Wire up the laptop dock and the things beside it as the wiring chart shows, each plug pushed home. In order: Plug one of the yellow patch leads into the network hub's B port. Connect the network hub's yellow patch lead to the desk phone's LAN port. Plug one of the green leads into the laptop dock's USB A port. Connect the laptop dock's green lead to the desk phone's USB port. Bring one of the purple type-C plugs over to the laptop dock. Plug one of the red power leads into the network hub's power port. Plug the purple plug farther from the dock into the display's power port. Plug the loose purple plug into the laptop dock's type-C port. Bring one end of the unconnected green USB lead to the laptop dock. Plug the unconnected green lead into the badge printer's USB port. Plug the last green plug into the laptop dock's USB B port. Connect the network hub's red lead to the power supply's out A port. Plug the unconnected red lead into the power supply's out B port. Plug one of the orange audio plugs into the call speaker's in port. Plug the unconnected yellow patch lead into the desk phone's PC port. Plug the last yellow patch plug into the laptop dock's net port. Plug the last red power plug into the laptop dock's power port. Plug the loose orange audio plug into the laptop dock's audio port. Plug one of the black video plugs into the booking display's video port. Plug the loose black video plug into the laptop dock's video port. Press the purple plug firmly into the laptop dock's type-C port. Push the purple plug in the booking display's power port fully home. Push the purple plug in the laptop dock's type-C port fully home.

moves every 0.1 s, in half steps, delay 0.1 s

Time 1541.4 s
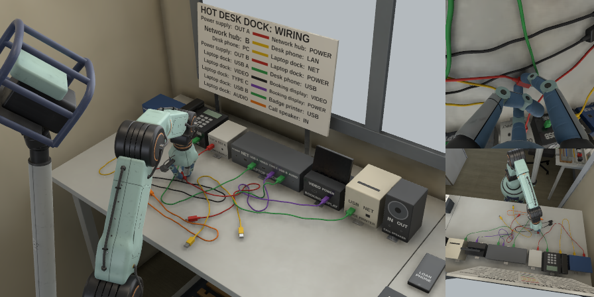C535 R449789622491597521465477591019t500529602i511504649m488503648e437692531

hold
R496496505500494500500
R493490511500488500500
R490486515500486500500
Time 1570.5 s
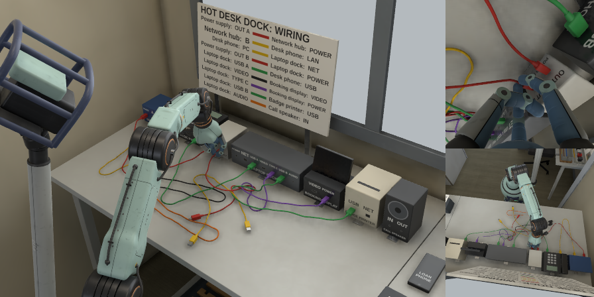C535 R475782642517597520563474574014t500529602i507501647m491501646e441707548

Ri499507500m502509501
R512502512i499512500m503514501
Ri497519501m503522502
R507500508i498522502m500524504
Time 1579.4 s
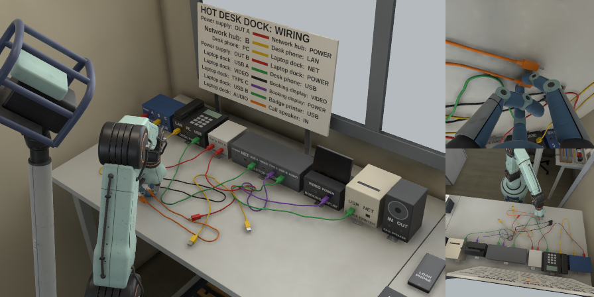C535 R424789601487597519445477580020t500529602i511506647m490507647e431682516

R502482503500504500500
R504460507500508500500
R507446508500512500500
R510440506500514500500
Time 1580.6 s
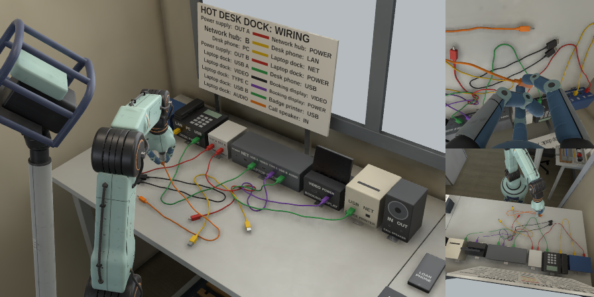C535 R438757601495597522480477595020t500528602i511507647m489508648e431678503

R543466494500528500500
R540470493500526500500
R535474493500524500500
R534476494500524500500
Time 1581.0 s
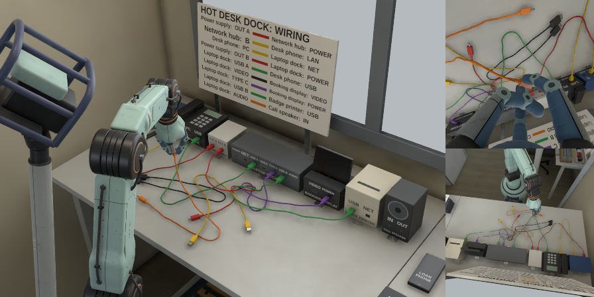C535 R448749599500597523501477597020t500529602i511507647m489508648e431677501

R530482496499520498500
R524486498499516498500
R513492499500510500500
hold
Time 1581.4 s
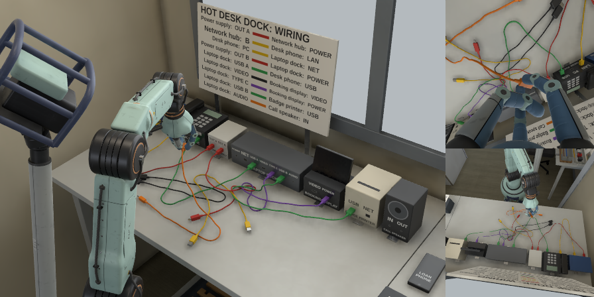C535 R454744599504597522516478596020t500529602i511507647m489508648e431677501

R500500500
hold
hold
B500498500
B500494500
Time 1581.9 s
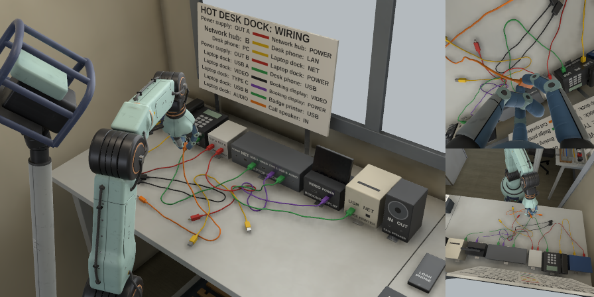C535 R455744598504597522518477596020t500529602i511507647m489508648e431677501

B501487500
B501480501
B501475501
B501471501
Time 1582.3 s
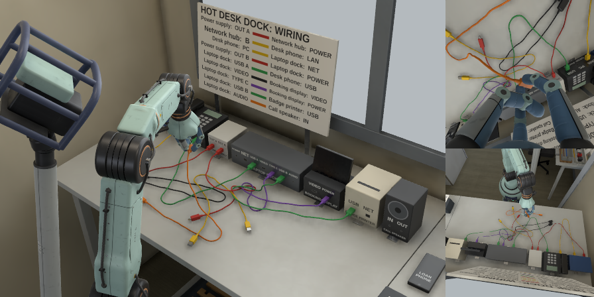C535 R460744595504597522517477596020t500529602i511507647m489508648e435677498

B502468501
B502467501
B502467501
B501469501
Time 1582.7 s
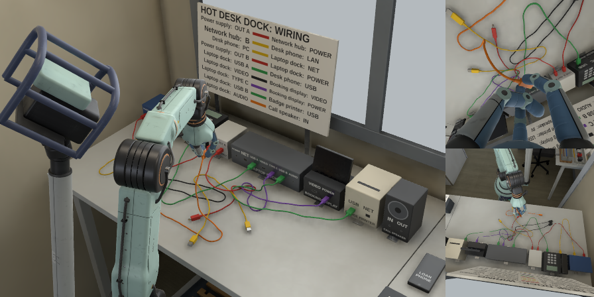C535 R471744586504597522517477596020t500529602i511507647m489508648e446677489

B501471501
B501476501
B501482500
R498500501 B501488500
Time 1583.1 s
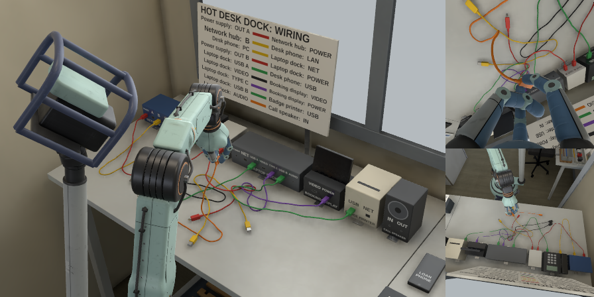C535 R480744579504597522517477596020t500529602i511507647m489508648e456677481

hold
hold
hold
hold
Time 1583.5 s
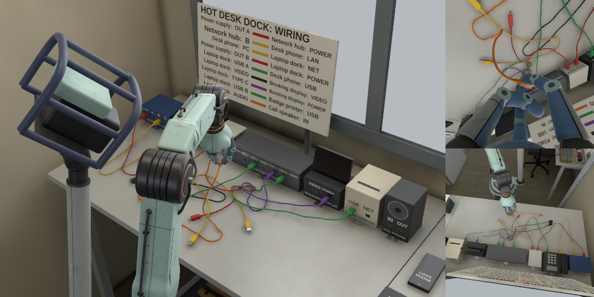C535 R481744578504597522517477596020t500528602i511507647m489508648e458677479

hold
hold
R504498500500508500500
R508494498500514500500
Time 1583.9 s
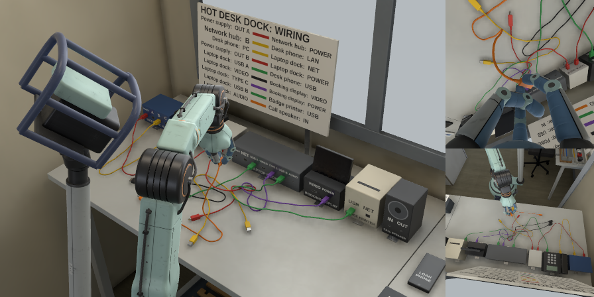C535 R482744578504597522518477596020t500529602i511507647m489508648e458677480

R510492497500518500500
R510492497500520500500
R512492497500520500500
R512492497500522500500
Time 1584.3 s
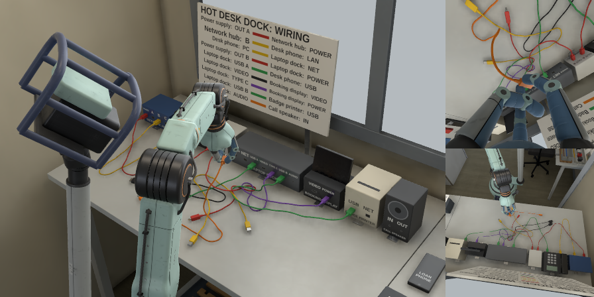C535 R484742577507597522531477592020t500529602i511507647m489508648e458677479

R514492496500524500500
R516492495500524500500
R518494494500526500500
R519494493500528500500
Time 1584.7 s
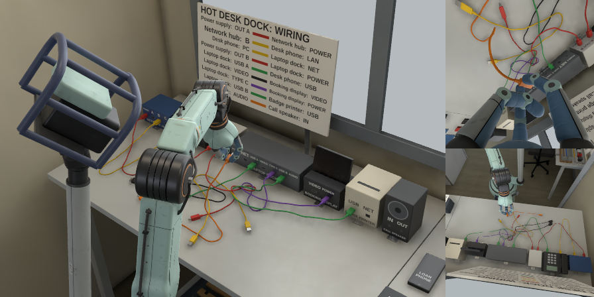C535 R487741576511597520547477585020t500529602i511507647m489508648e458677480

R522494494499528498500
R524496493499528498500
R525498492500530500500
R528500488500532500500
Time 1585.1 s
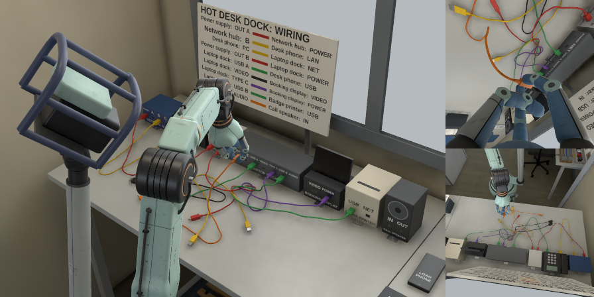C535 R492740574515597517565477573020t500529602i511507647m489508648e459677480

R531504486500532500500
R536506486500534500500
R539510484500534500500
R541514483499536498500
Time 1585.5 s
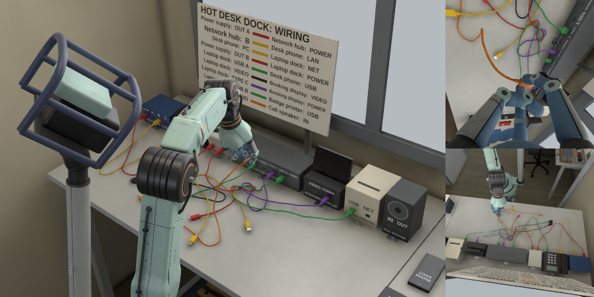C535 R500740571518597513581478554020t500528602i511507647m489508648e459678481

R546516480499538498500
R550518478500538500500
R552522474500536500500
R554526473500536500500
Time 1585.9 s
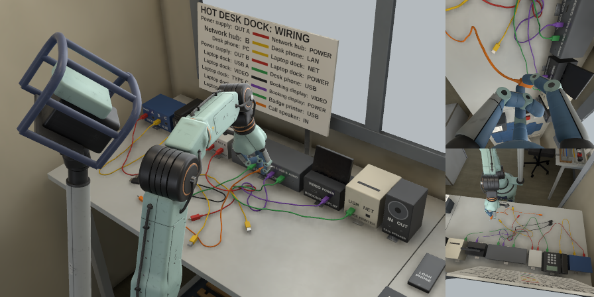C535 R510744566521597507593478529020t500529602i511507647m489508648e461678483

R557528474499534498500
R560528472499530498500
R559530470500526500500
R558530469502524499500
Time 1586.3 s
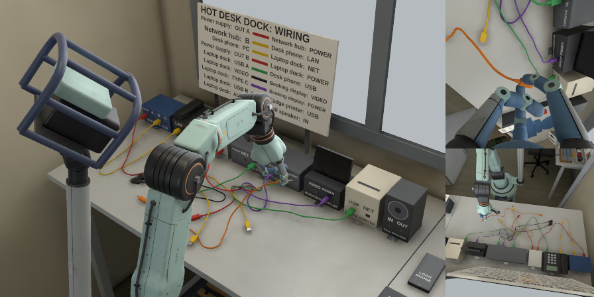C535 R523751560522598501597478505020t500529602i511507647m489508648e463680486

R558528469501520497500
R555528471499514498500
R553528472499510498500
R553526472499508498500
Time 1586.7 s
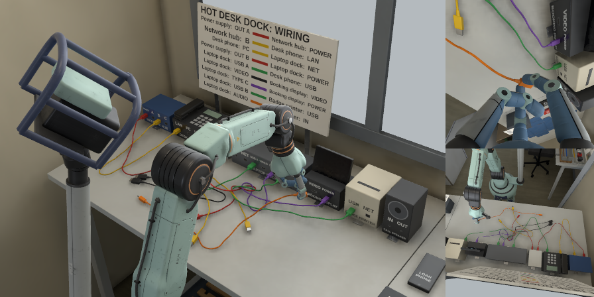C535 R535757553522597498597478492020t500529602i511507647m489508648e467681488

R551526473
R548524475500504500500
R543522475
R540520477500502500500
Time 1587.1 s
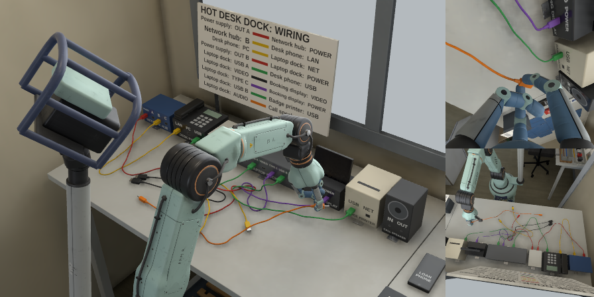C535 R546763547522598497597478488020t500529602i511507647m489508648e471683490

R537518481499504498500
R531516482
R517510490
hold
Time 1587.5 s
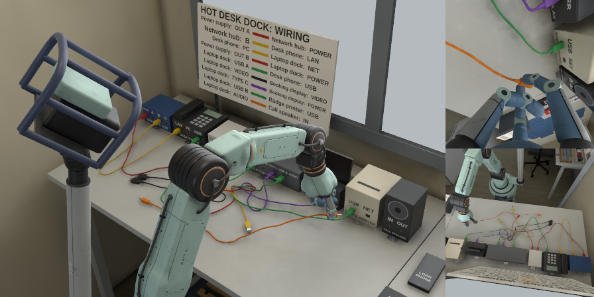C535 R554766542522597496596477486020t500528602i511507647m489508648e475685491

R500500500
hold
hold
R505504488500504500500
R510508473500506500500
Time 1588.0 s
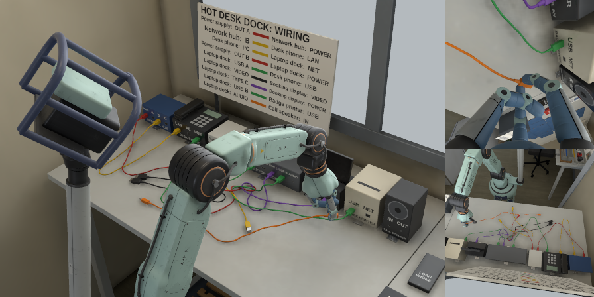C535 R554767542523597496596477486020t500529602i511507647m489508648e475685491

R512508465501508502500
R512510465501510502500
R516512463500510500500
R517510462499510498500
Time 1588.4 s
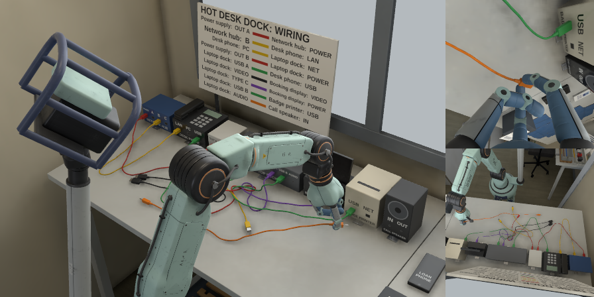C535 R557769535522598495595478479020t500528602i511507647m489508648e475684489

R521510460500510500500
R523512461500510500500
R529512462500508500500
R534510464500508500500
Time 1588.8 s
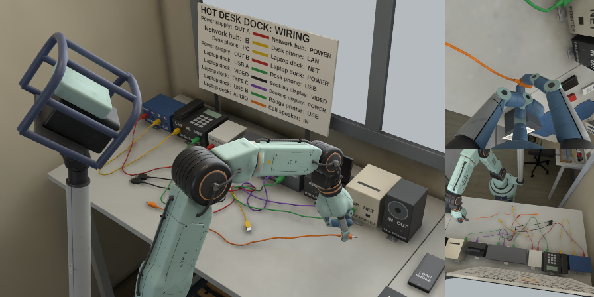C535 R561771526521598494594478472020t500529602i511507647m489508648e476684488

R542510464499508498500
R548510467
R553510472
R558508476500498500500
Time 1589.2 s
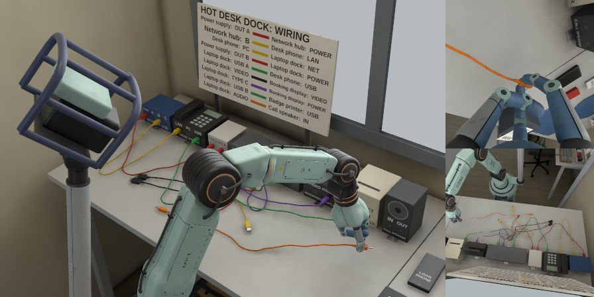C535 R571773518521597493592477469020t500529602i511507647m489508648e481687488

R561506481500494500500
R563506484500492500500
R559506486499488498500
R554506489499486498500
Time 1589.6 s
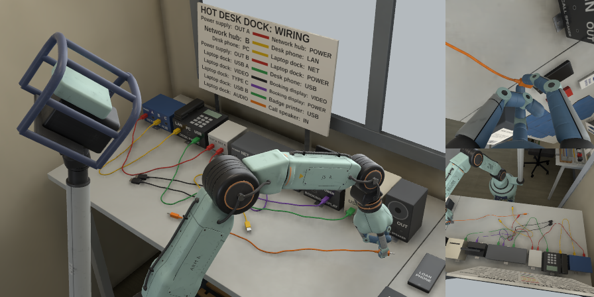C535 R585775514521598494594478473020t500528602i511507647m489508648e491692489

R545504494501484497500
R534504499502480499500
R522502501500478500500
R511502503499476498500
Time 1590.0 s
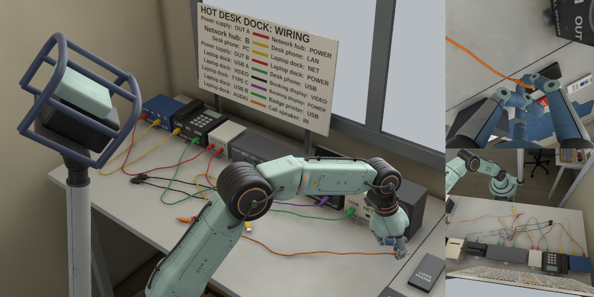C535 R594776513522598497597478486020t500529602i511507647m489508648e498697489

R501504506499472498500
R493504508500468500500
R485504511500466500500
R481502511502464499500
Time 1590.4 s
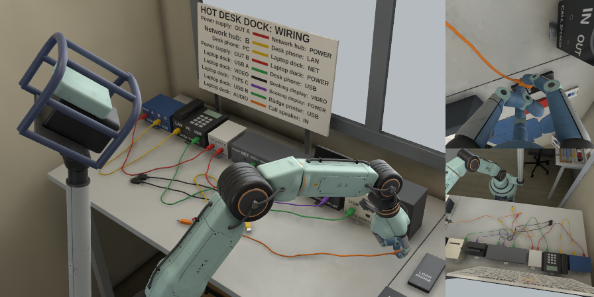C535 R593777515522597502597478508020t500528602i511507647m489508648e499698488

R477502511502462499500
R475506512500458500500
R474506515500454500500
R473508513499452503500
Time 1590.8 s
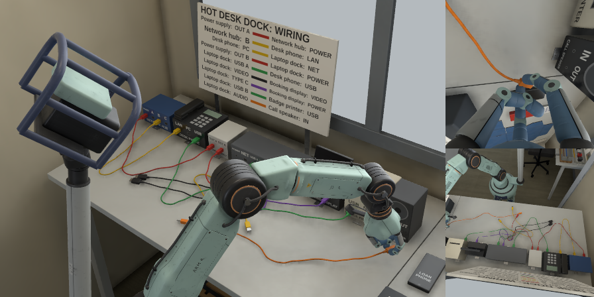C535 R588778518521597509590477537020t500529602i511507647m489508648e495694487

R477508511498452501500
R480508514500450500500
R483506515501450502500
R486506513501454502500
